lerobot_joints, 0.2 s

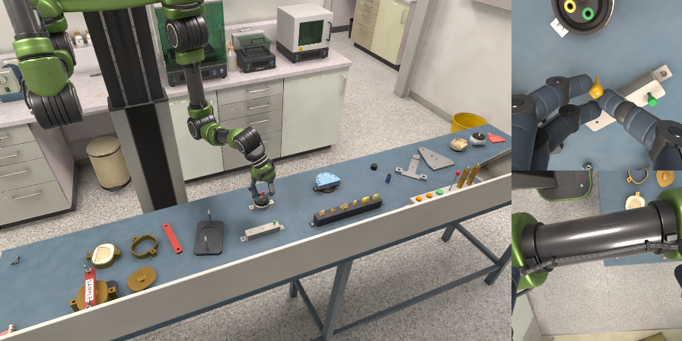R joints -5 82 124 -3 115 2, 276 -198 1552, 0 0 -100, 100 0 0, 126, tips 0 -75 146, 12 74 147, -12 74 147. L joints 16 -2 116 -13 -78 -150, 484 341 969, 5 -11 -99, 71 70 -4, 0, tips 0 9 145, 12 -12 147, -12 -3 145. Torso joints 726. Base. Camera 1337 4 1853, -72 27 -64, 36 93 -1
{"right_j1.pos": -4.9, "right_j2.pos": 81.5, "right_j3.pos": 123.9, "right_j4.pos": -3.4, "right_j5.pos": 114.7, "right_j6.pos": 2.3, "right_grip.pos": 100, "right_thumb_x.pos": 0.0, "right_thumb_y.pos": -74.8, "right_thumb_z.pos": 145.6, "right_index_x.pos": 11.5, "right_index_y.pos": 73.6, "right_index_z.pos": 146.7, "right_middle_x.pos": -11.5, "right_middle_y.pos": 73.6, "right_middle_z.pos": 146.7, "left_j1.pos": 15.6, "left_j2.pos": -2.0, "left_j3.pos": 115.7, "left_j4.pos": -12.8, "left_j5.pos": -77.8, "left_j6.pos": -149.8, "left_grip.pos": 0, "left_thumb_x.pos": 0.0, "left_thumb_y.pos": 9.5, "left_thumb_z.pos": 144.9, "left_index_x.pos": 11.5, "left_index_y.pos": -12.0, "left_index_z.pos": 147.0, "left_middle_x.pos": -11.5, "left_middle_y.pos": -2.6, "left_middle_z.pos": 145.1, "t1.pos": 725.9, "forward.pos": 0.0, "left.pos": 0.0, "turn_left.pos": 0.0}

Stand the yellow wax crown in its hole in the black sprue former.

{"right_j1.pos": -4.8, "right_j2.pos": 81.4, "right_j3.pos": 123.7, "right_j4.pos": -3.4, "right_j5.pos": 114.9, "right_j6.pos": 2.3, "right_grip.pos": 100, "right_thumb_x.pos": 0.0, "right_thumb_y.pos": -74.8, "right_thumb_z.pos": 145.6, "right_index_x.pos": 11.5, "right_index_y.pos": 73.6, "right_index_z.pos": 146.8, "right_middle_x.pos": -11.5, "right_middle_y.pos": 73.6, "right_middle_z.pos": 146.8, "left_j1.pos": 19.4, "left_j2.pos": -7.0, "left_j3.pos": 120.6, "left_j4.pos": -11.5, "left_j5.pos": -77.8, "left_j6.pos": -152.1, "left_grip.pos": 0, "left_thumb_x.pos": 0.0, "left_thumb_y.pos": 5.4, "left_thumb_z.pos": 143.3, "left_index_x.pos": 11.5, "left_index_y.pos": -5.3, "left_index_z.pos": 145.0, "left_middle_x.pos": -11.5, "left_middle_y.pos": -2.2, "left_middle_z.pos": 145.0, "t1.pos": 726.0, "forward.pos": 0.0, "left.pos": 0.0, "turn_left.pos": 0.0}
